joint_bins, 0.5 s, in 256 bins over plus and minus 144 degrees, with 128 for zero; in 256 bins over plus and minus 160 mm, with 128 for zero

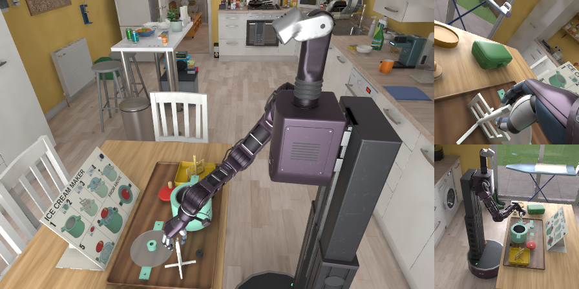R joints 27 13 -65 96 11 -64 34, 415 95 126, 0 0 -100, 82 58 0, 26, tips 12 20 105, 20 58 105, 5 59 105, -9 34 55, -18 32 50. Torso joints 810. Base. Camera 164 676 956, 14 -82 -56, -99 -16 -2

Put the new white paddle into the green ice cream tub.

128 128 128 128 128 128 128 29 128 137 129 128 122 128 128 122 128 128 128 128 128 128 128 128 128 128 128
